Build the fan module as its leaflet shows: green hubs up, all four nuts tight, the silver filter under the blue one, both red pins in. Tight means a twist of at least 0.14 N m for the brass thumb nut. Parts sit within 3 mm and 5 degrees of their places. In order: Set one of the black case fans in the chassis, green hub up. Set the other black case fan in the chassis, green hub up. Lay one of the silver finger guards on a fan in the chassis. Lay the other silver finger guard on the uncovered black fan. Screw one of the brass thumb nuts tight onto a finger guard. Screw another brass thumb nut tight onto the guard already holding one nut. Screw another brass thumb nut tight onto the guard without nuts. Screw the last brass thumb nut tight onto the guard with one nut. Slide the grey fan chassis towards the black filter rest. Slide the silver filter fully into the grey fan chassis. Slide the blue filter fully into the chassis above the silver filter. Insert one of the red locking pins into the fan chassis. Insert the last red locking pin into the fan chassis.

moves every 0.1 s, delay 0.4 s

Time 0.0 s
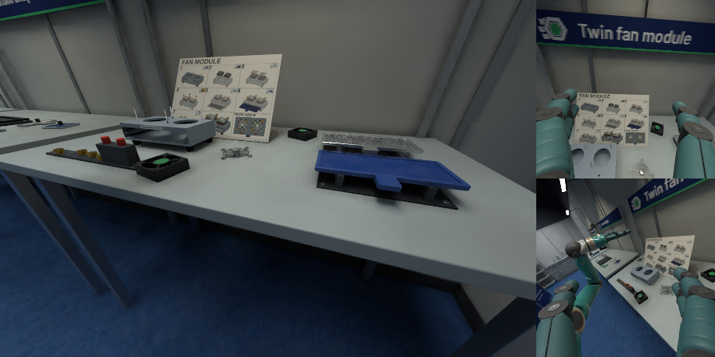C528 R511435281432516572572536559126t500425646i512574647m488574647e605478240 L445434356535515592594500465126t500575645i512426647m488426647e387490306 E534528

hold
R499496499e501494497 L499495499e497495497
R498486497501500499500e503482491 L498486497501500499500e493485493
R498477496502500499500e503472484 L498476496502500499500e490476489
R498475497e502471481 L498474497e489471487
R500478499e500475479 L499477499e489471487
R502485502e500484477 L501486502e490476486
R503495505498500501500e500494480 L504497505498500501500e492484488
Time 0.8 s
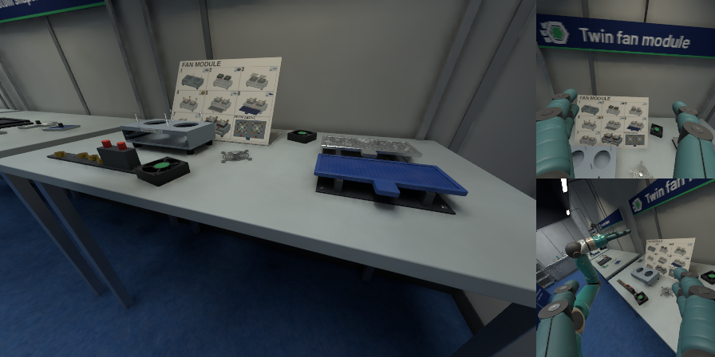C528 R512429281433516572572535560126t500425646i512574647m488574647e606472240 L445427357536513593593499464126t500575645i512426647m488426647e387485306 E534528

R503503505e501502489 L504505505e495494494
hold
hold
R499497499
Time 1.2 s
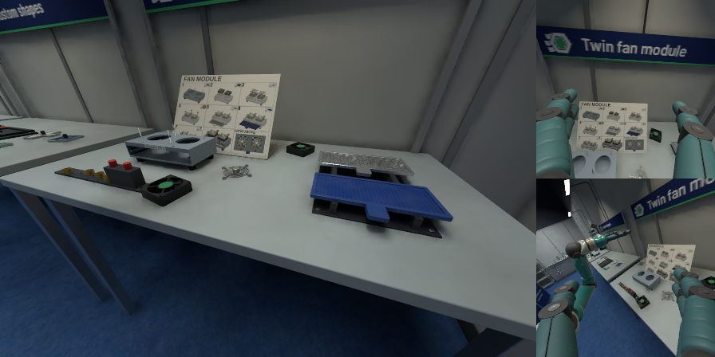C528 R513432285433516572572534560126t500425646i512574647m488574647e608473235 L446430360535513593593499464126t500575645i512426647m488426647e383485304 E534528

R499499499500500500500
R506504496499500500500t500508500i500492500m500492500 L499506498t500492500i500509500m500509500
R517512491t500512500i500488500m500488500 L499520497499500501500t500488500i500512500m500512500
R530520486495501499500t500511500i500489500m500489500 L498535495496500502500t500489500i500511500m500511500
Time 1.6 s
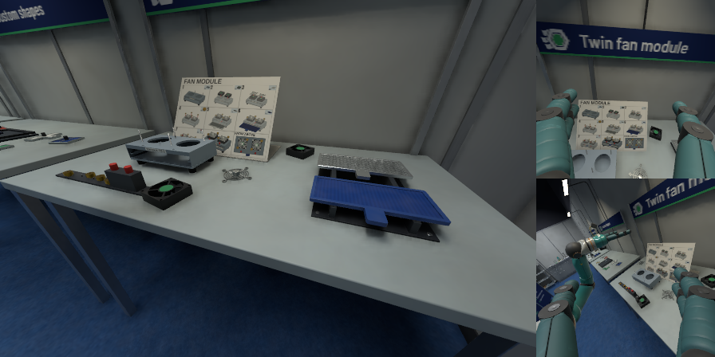C528 R512440282432516572572536560126t500425646i512574647m488574647e606480229 L445438357535515593594500465126t500575645i512426647m488426647e381490298 E534528

R539525480489503497500t500501500i500499500m500499500 L497546492492501504500t500498500i500501500m500501500
R545526476484504496500t500510502i500493502m500493502 L497552490489501506500t500489502i500508502m500508502
R546525475481506495500t500500499i500498499m500498499 L496553489486501507500t500500499i500502500m500502500
R547524476479507494500t500501499i500498499m500498499 L496554488484501508500t500499499
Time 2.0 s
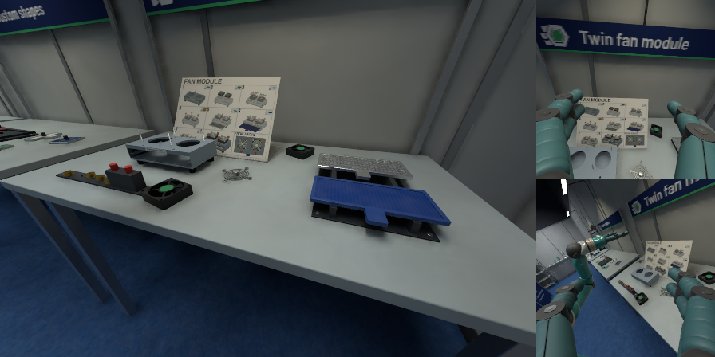C528 R517444280432518572572537559113t500434646i512564647m488564647e609483225 L445444357535516592594500465113t500566646i512436647m488436647e381494297 E534528

R548523476477509493500t500501500i500500499m500500499 L496554489482502509500t500499500i500501500m500501500
R548523476476511492500t500516501i500489501m500489501 L496554490481502509500t500484501i500512501m500512501
R548523476476513491500t500503500i500497500m500497500 L496554491481503509500t500497500i500502500m500502500
R548523477476515490500t500496499i500503500m500503500 L497555492481503509500t500504499i500497499m500497499
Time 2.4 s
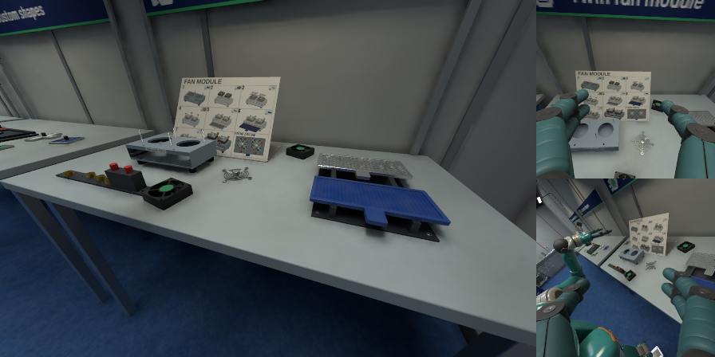C528 R537456270440539570579545542102t500440646i512559647m488559647e618485205 L443468352534535587593502463102t500560646i512441648m488441648e379505289 E534528

R546523477477517489500 L498555493480503509500e497502493
R546526478478518489500t500495499i500504499m500504499 L498555494481503509500e498502495
R545528478480518488500 L498555495482503508500e499502496
R544531479482518488500 L498556496483503507500
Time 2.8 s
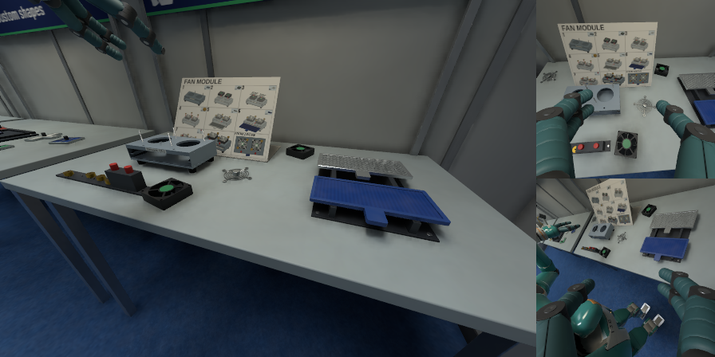C528 R559467260458568560589545511091t500446647i512554647m488554647e622478187 L441492347530562572591504459090t500554647i512446648m488446648e376508282 E534528

R542533480484518487500 L499555497484503506500t500501500
R539538481486518487500 L499556498487502506500
R536542482489517487500 L499555498490502505500
R532546484491514489500 L499548498493502503500e504514492
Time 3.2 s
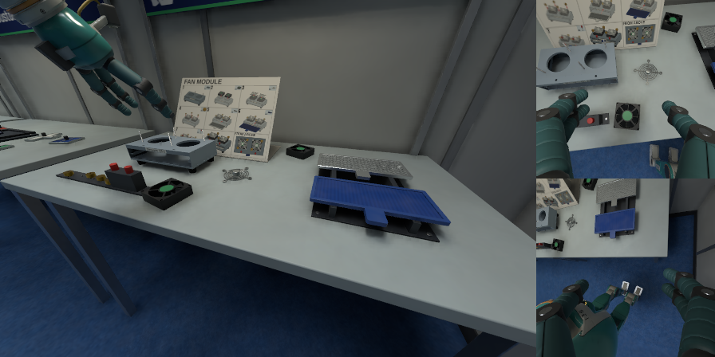C528 R579479250486589542593527474103t500439646i512559647m488559647e622469174 L440517344524583550589503454102t500560646i512441647m488441647e375509279 E534528

R528549487493511491500 L499536499
R521545490496508493500 L500523500
R514537493 L500511499
R508524495
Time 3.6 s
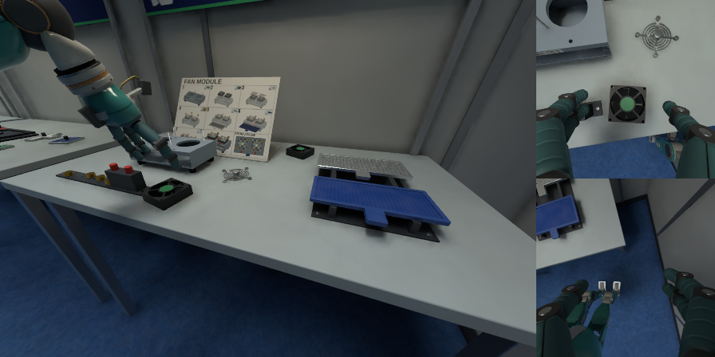C528 R597497241512596524585503448104t500439646i512560646m488560646e620466164 L440542343518593533587501450103t500561646i512441647m488441647e375511278 E534528

R503511498
hold
L500500501
hold
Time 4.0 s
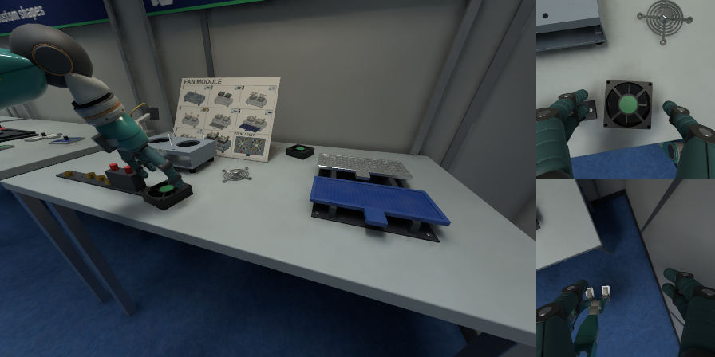C528 R606515237521596518580494440104t500439646i512560646m488560646e619469158 L440551342518593532586500450103t500561646i512441647m488441647e376516274 E534528

hold
hold
L502507498t500497500i500501500m500501500
L503515496t500488501i500508501m500508501
L502516496t500497500i500502500m500502500
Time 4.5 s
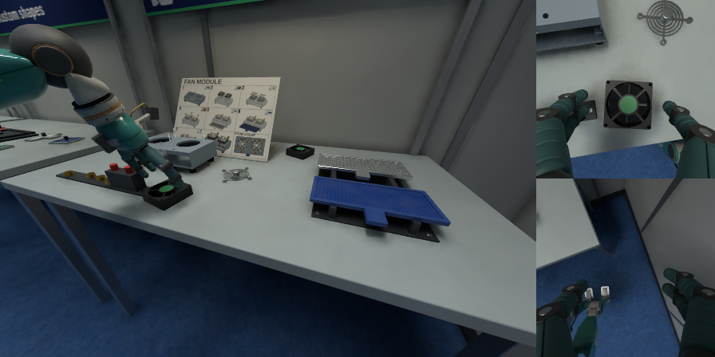C528 R606516237521596518580494440104t500439646i512560646m488560646e618470156 L440551342518593532586500450103t500561646i512441647m488441647e376516274 E534528

L501513498500501500500t500489501i500509501m500509501
L500511500t500503499i500499499m500499499
L500511500t500497500i500504500m500504500
L500506500t500506499i500496499m500496499
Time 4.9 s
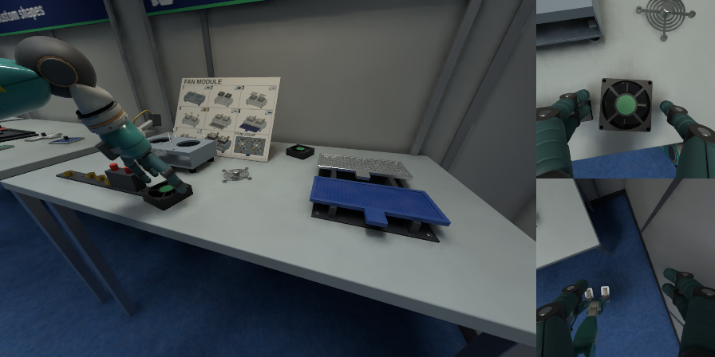C528 R606516237521596518580494440104t500439646i512560646m488560646e618470156 L440555341518593532586500450093t500555646i512444647m488444647e376517273 E534528

hold
hold
Lt500494500i500504500m500504500
hold
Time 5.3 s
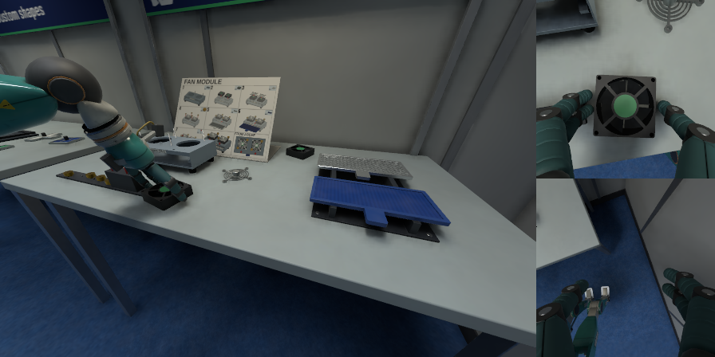C528 R606516237521596518580494440104t500439646i512560646m488560646e618470156 L441559341519593532586500449089t500553646i512447647m488447647e377519272 E534528

Lt500494500i500505500m500505500
Li500505500m500505500
Li500505500m500505500
Li500505500m500505500
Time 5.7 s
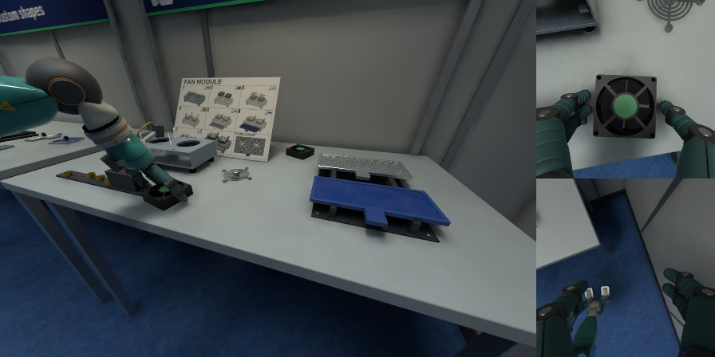C528 R606516237521596518580494440104t500439646i512560646m488560646e618470156 L441559341519593532586500449091t500554646i512446647m488446647e377519271 E534528

Lt500498500i500505500m500505500
Lt500497500i500505500m500505500
Lt500496500i500505500m500505500
Li500503500m500503500
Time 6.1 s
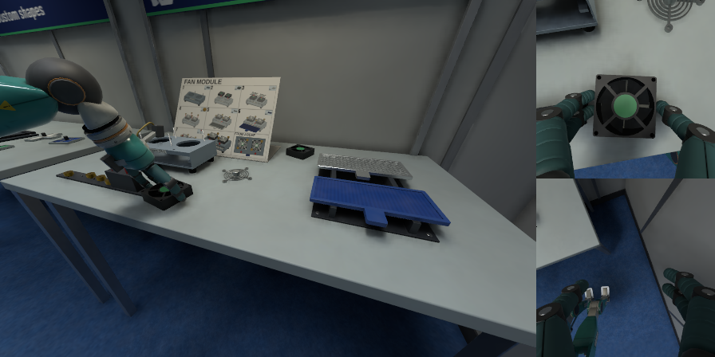C528 R606516237521596518580494440104t500439646i512560646m488560646e618470156 L441559341519593532586500449080t500550646i512453647m488453647e377519271 E534528

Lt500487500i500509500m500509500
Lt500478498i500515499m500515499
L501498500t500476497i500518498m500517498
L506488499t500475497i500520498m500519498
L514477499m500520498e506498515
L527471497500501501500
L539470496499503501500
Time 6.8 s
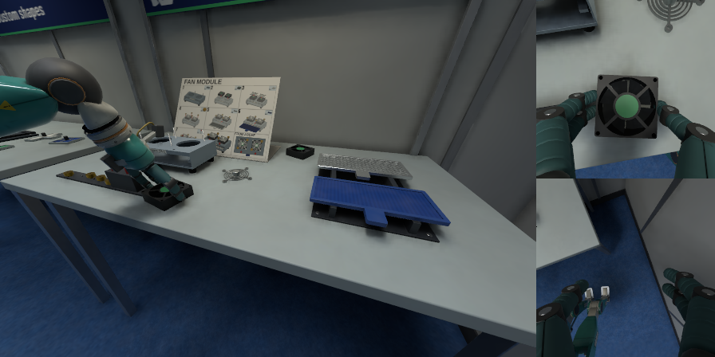C528 R606516237521596518580494440104t500439646i512560646m488560646e618470156 L441559341519593532586500449074t500547646i512456647m488456647e377519272 E534528

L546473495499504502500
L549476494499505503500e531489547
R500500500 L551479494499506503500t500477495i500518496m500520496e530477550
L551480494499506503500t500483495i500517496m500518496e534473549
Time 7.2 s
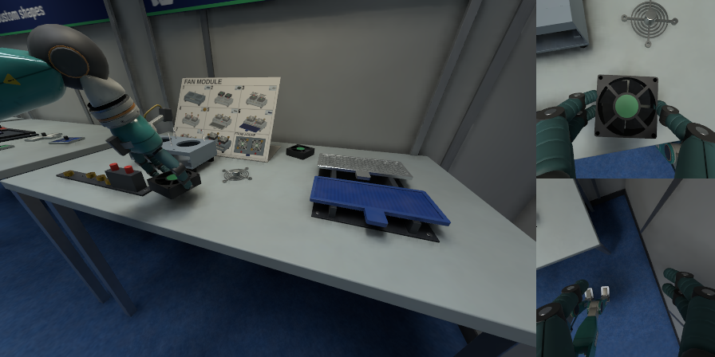C528 R606516237521596518580494440104t500439646i512560646m488560646e618470156 L449549340518593532585501448074t500547646i512456647m488456647e379518278 E534528

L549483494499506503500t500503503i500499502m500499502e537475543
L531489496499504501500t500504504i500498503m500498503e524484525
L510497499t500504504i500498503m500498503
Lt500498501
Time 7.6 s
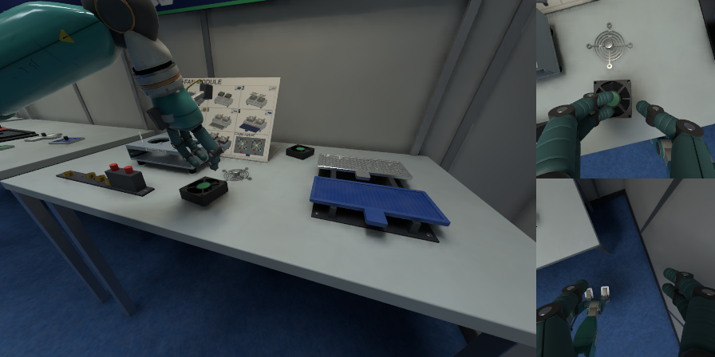C528 R606517237521596518580494440104t500439646i512560646m488560646e618470156 L471539338516594529581504441025t500520642i512478644m488478644e392512299 E534528

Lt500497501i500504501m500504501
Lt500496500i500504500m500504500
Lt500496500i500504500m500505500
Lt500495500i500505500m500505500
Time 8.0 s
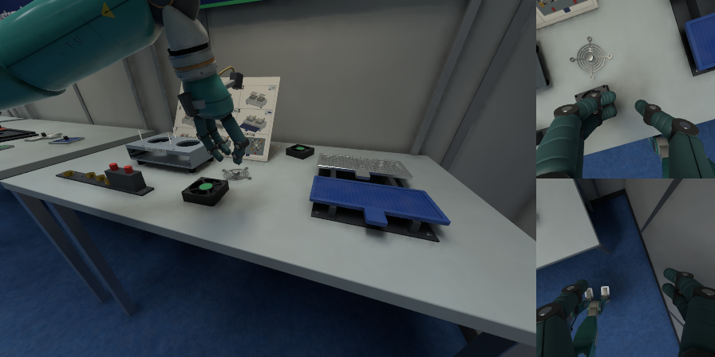C528 R606516237521596518580494440104t500439646i512560646m488560646e618470156 L481536336516595528578505438023t500521645i512480646m488480646e402505310 E534528

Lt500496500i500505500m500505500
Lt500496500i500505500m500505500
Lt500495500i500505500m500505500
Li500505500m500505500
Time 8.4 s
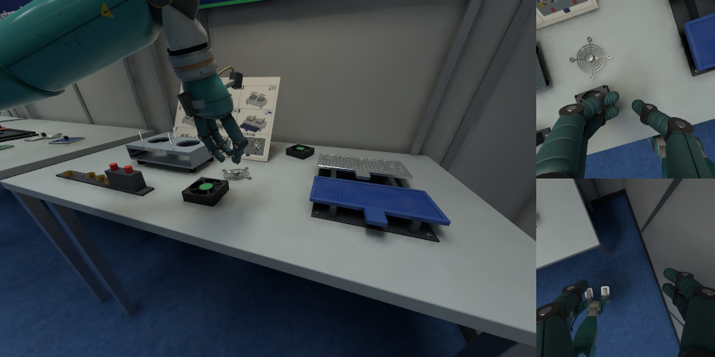C528 R606516237521596518580494440104t500439646i512560646m488560646e618470156 L481536336516595528578505438015t500517645i512484646m488484647e402505310 E534528

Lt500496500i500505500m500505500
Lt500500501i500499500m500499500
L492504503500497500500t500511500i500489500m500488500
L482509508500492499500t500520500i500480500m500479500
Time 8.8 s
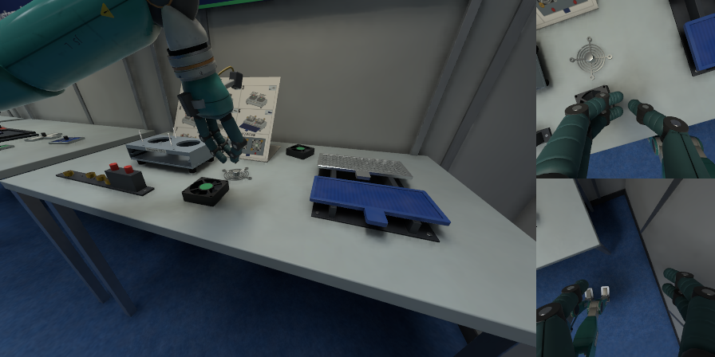C528 R606516237521596518580494440104t500439646i512560646m488560646e618470156 L481536336516595528578505438004t500511645i512489647m488490647e402505310 E534528

L476510511501488498500t500526500i500477500m500474500
L475510512501485498500t500527500i500473500m500473500
L475512512502483497500t500527500i500471500m500472500
L477516511502483496500t500526500i500472500m500473500
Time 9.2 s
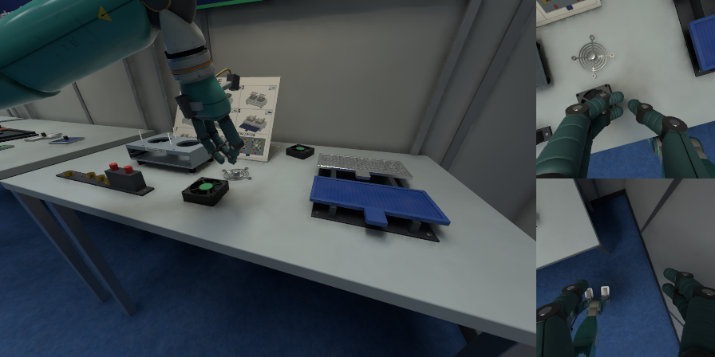C528 R606516237521596518580494440104t500439646i512560646m488560646e618470156 L477538338515595528582504442019t500519646i512483647m488483647e399505308 E534528

L482520508501487497500
L488523505501492498500t500509499i500490499m500490499e494513486
L494518503501496499500
L497509501501498500500
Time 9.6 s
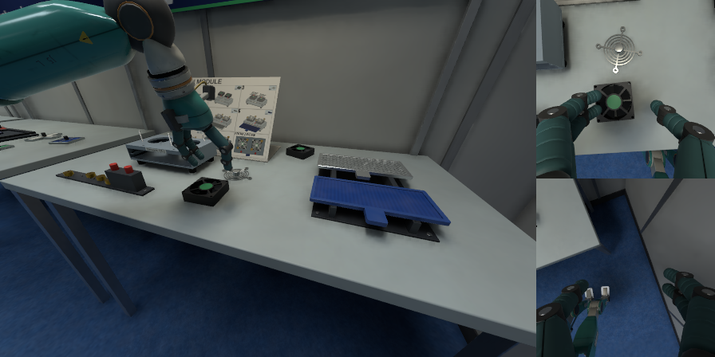C528 R606516237521596518580494440104t500439646i512560646m488560646e618470156 L468542342512594533592502461076t500548646i512454647m488454647e392505303 E534528

hold
hold
hold
L500508497t500497500
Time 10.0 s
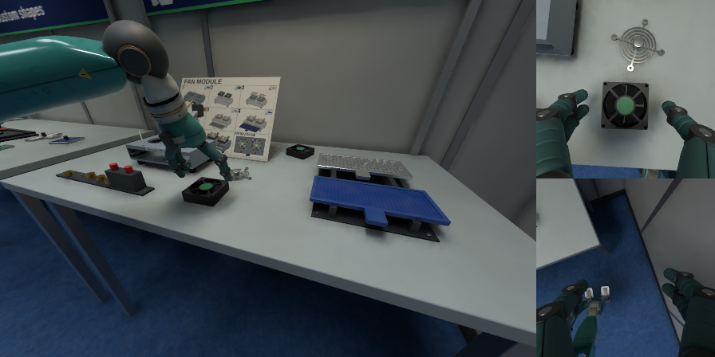C528 R606516237521596518580494440104t500439646i512560646m488560646e618470156 L463550345511593536596500471103t500560646i512440647m488440647e388509297 E534528

L500516495499500500500t500493501i500504501m500504501
L499517497t500498500i500503500m500503500
L499513499t500495501i500504501m500504501
L500512500t500488501i500509501m500509501
L500511500t500479500i500515501m500515501
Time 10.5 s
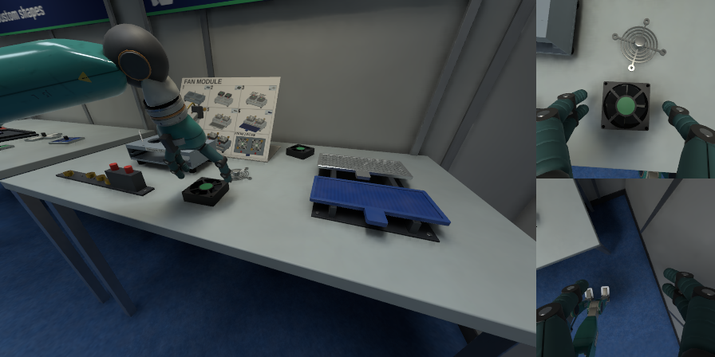C528 R606516237521596518580494440104t500439646i512560646m488560646e618470156 L463552344511593536596500472103t500560645i512440647m488440647e388510297 E534528

L500506500t500505499i500499499m500499499
L500502500t500513499
Lt500516498i500492498m500492498
Lt500506499i500496499m500494499
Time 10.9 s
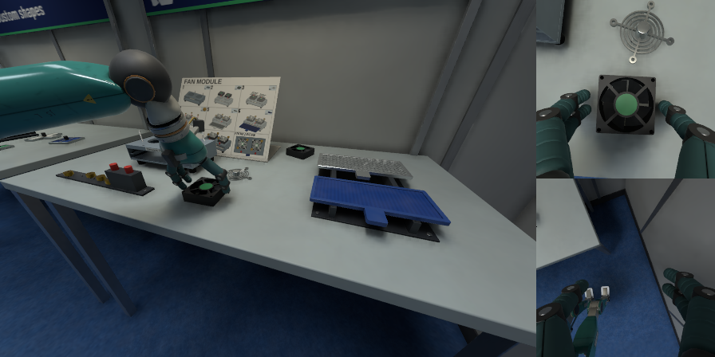C528 R606516237521596518580494440104t500439646i512560646m488560646e618470156 L463558343510593535596500472091t500553646i512445647m488445648e388512295 E534528

Lt500501500
Lt500498500m500499500
Lt500491500i500506500m500506500
Lt500493500
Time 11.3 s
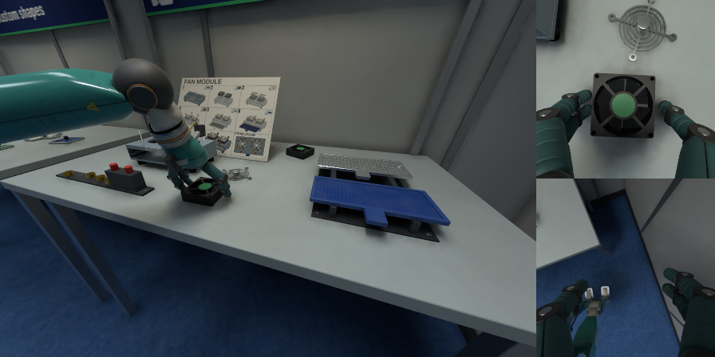C528 R606516237521596518580494440104t500439646i512560646m488560646e618470156 L463560343510593535596500472095t500557646i512445647m488445647e388513294 E534528

Lt500496500i500506500m500506500
Li500506500m500506500
Li500506500m500506500
Lt500499500i500506500m500506500
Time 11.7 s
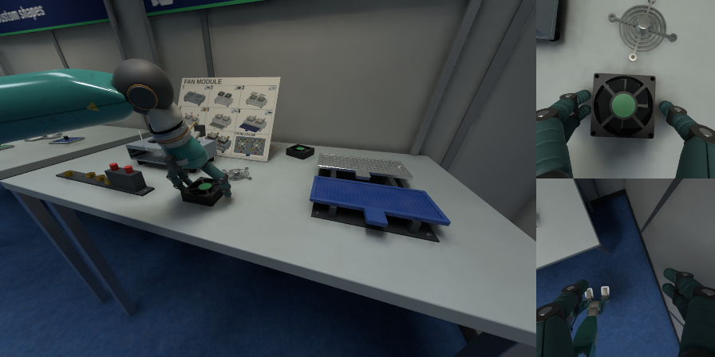C528 R606516237521596518580494440104t500439646i512560646m488560646e618470156 L463560343511593535596500472091t500554645i512446646m488445646e388513294 E534528

Lt500497500i500506501m500506501
Lt500496500i500506501m500506501
Lt500495500i500506500m500505500
Lt500501500i500500499m500505500
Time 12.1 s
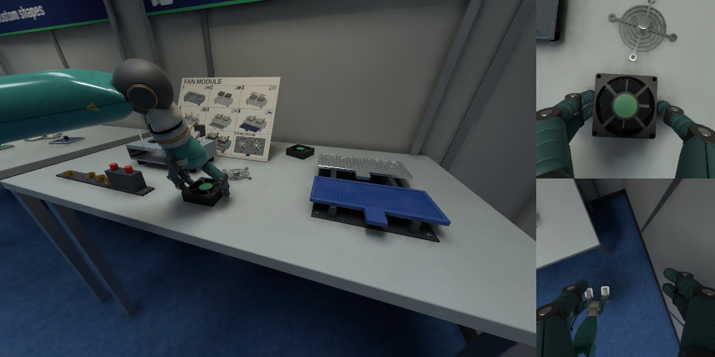C528 R606516237521596518580494440104t500439646i512560646m488560646e618470156 L463560343511593535596500472083t500552645i512453646m488452646e388513294 E534528

Lt500495500i500503500m500503500
Lt500485500i500510500m500509500
Lt500476498i500517499m500515499
Lt500475497i500518498m500518498
L501498500t500475497i500520497m500520497
L504488499
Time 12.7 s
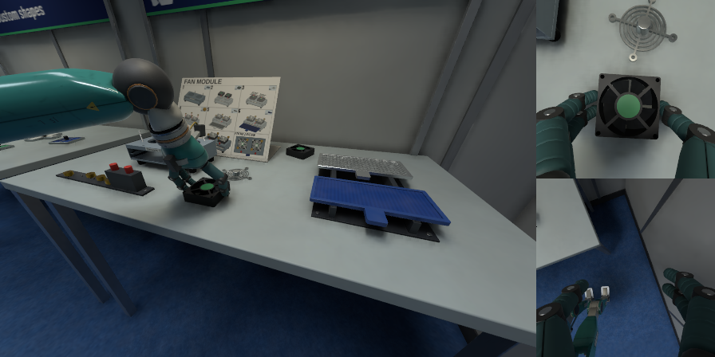C528 R606516237521596518580494440104t500439646i512560646m488560646e618470156 L463560343510593535596500472078t500551645i512456646m488457647e388513294 E534528

L510477498
L522471496500502500500
L534469495499505501500
L541471494498508501500e538501528
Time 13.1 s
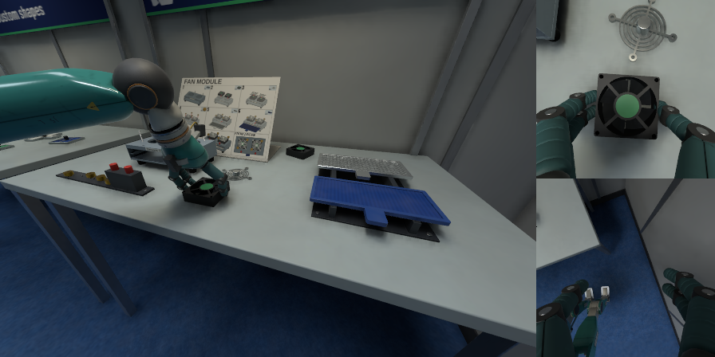C528 R606516237521596518580494440104t500439646i512560646m488560646e618470156 L463560343510593535596500472074t500548645i512457647m488457647e388513295 E534528

L543474493498509501500e538494528
L544477492498510501500e536485529
L545478492499512500500e535478529
L546481492498513500500e537482524
